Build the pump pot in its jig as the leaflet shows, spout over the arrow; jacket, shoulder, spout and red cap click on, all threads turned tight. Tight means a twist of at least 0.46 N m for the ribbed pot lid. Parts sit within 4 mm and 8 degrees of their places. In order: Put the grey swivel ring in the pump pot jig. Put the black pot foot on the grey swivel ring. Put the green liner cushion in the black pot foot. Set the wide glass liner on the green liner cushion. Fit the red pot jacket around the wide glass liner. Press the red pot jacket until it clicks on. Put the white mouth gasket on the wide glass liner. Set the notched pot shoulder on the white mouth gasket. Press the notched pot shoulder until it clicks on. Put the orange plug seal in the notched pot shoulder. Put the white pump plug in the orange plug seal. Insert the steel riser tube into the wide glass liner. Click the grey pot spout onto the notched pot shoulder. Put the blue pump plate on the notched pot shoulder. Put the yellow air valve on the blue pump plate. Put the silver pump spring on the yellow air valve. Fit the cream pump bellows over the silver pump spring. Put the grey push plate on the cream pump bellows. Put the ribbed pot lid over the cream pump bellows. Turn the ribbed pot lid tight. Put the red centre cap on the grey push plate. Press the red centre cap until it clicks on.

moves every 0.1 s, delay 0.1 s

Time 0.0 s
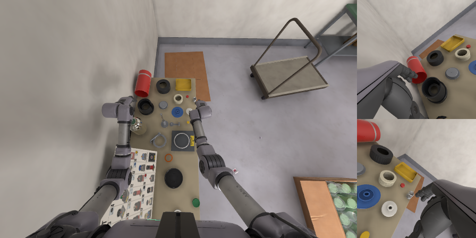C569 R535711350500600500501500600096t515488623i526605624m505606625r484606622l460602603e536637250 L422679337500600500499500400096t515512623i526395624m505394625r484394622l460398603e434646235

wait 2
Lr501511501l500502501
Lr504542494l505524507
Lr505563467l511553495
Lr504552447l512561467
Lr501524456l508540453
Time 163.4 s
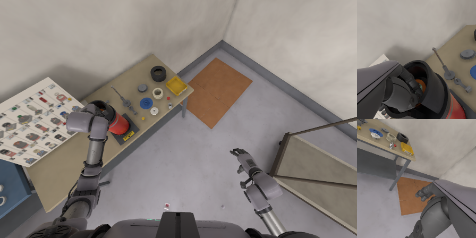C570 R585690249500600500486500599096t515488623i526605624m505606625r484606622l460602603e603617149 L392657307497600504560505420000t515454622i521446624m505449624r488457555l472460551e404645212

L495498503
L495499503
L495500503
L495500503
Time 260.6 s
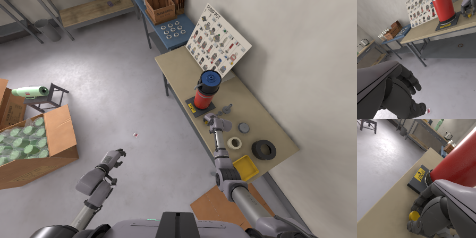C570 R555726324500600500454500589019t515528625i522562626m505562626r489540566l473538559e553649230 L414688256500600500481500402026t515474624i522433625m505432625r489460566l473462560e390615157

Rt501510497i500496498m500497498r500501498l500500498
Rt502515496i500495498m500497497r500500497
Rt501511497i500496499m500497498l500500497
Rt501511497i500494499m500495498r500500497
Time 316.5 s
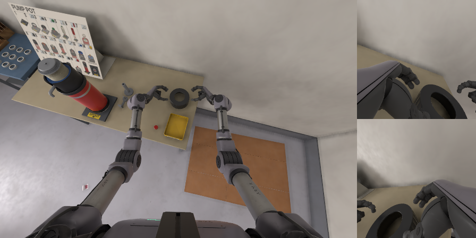C570 R524678361415552508509500600060t515510624i524584625m505585625r489540565l473538559e555641253 L478678362585553505506500400060t515490624i524416625m505416625r489460566l473462560e444641254

R498518500 L502519500
R496523500499500500500 L503523500
R495522500 L505521501501499500500
R492516500 L508516500
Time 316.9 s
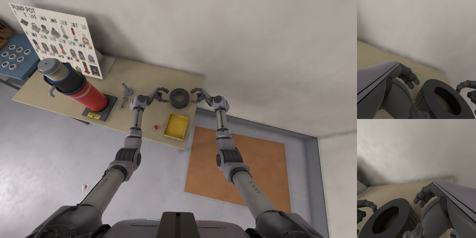C570 R523685361415552507509500600060t515510624i524584625m505585625r489540565l473538559e555640255 L479685362585552505506500400060t515490624i524416625m505416625r489460566l473462560e444640256

R490509500 L511510499
R490504500 L510504500500500500500
R492501501 L508501501
R493500500 L507500501
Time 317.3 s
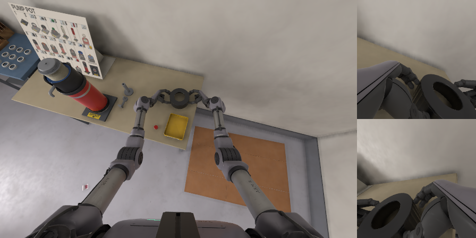C570 R519689361415552507509500600060t515510624i524584625m505585625r489540565l473538559e553639256 L483689362585552506507500400060t515491624i524416625m505416625r489460566l473462560e446640257

R491500500 L508500499
L508500498
Lt502499500
Rt502500501 Li500502500
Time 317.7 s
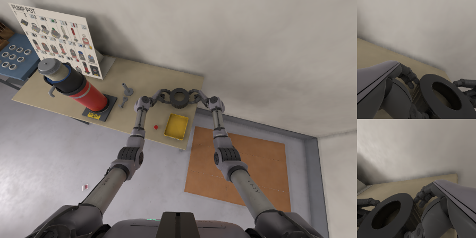C570 R519688361415553508509500600061t513509624i524586625m505585625r489540565l473538559e552638256 L483689362585553506507500400061t513491624i524414625m505416625r489460566l473462560e447640257

Ri500498501 Lt503499500i500503500
Rt503500501i500497501
Lt504498501i500504500
R492499498 L508499499
R492493498t502503500i500499500m500498500 L508492499
R492484499t502507500i500497500m500496500r500500499l500500499 L507483499t505497501i500504501
R492471500r500500497l500500498 L507471499
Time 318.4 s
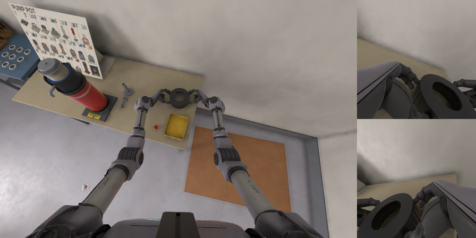C570 R519687361415553508509500600061t513509624i524585626m505585625r489540565l473538559e552639256 L483687362585553506507500400062t513493624i524415625m505416625r489460566l473462560e447640256

R490460501 L505461500t504498501m500501500
R486455503500498501500t503506500r500500497l500500498 L501456501499499499500t503494500i500505500m500503500r500500499l500500499
R481453506500496501500t503505500r500500497l500500498 L496453502499498499500t502493500m500504500r500499498l500500498
R477453509500495501500t503503500i500496500m500501500l500500498 L492454503500497499500m500503499r500500497
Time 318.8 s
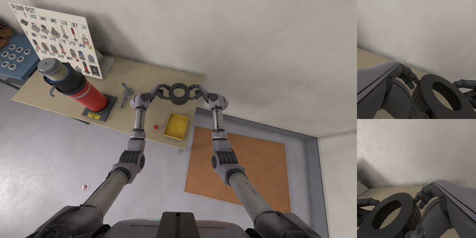C570 R518672362416553507509501600058t512511624i524587626m505581625r489541562l473538557e549640253 L482672362584553507508501400061t513492625i524414626m505417625r489460566l473462559e448642253

R475453510500495501500t503501500i500497500m500502500r500501498l500501498 L490453503500497499500r500500497l500500498
R474453509500495501500t504500500r500501500 L489453503500497499500r500500498
R474452509500494501500r500500501l500501500 L488452504500497498500r500499498l500499498
R474452510500494501500t504500501i500498500m500501500r500499502l500500501 L488453504500497498500
